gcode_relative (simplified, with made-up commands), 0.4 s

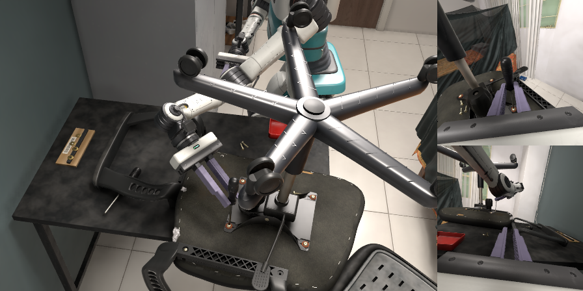R 300 183 845, 26 97 0, 97 -26 0, 18. L 306 771 949, -60 66 -45, 74 68 1, 21. Base. Camera 360 1462 1845, -2 -70 -72, -100 1 2

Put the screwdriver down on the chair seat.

T2 G91 G1 X7.9 Y1.4 Z21.2 A-2.9 B6.1 C-7.7 S0.0
M100 (base) 0.4 0.1 0.0
